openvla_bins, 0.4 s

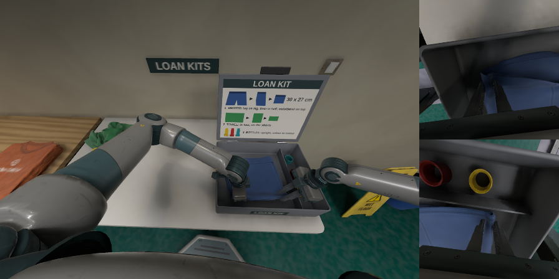R 344 266 661, -29 62 72, -3 75 -66, 23. L 142 264 663, 20 64 74, 2 -76 65, 23. Base. Head 7 49. Camera 710, 0 -66 -75

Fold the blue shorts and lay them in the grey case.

128 137 121 128 128 128 45 128 137 121 128 128 128 45 128 128 128 128 128
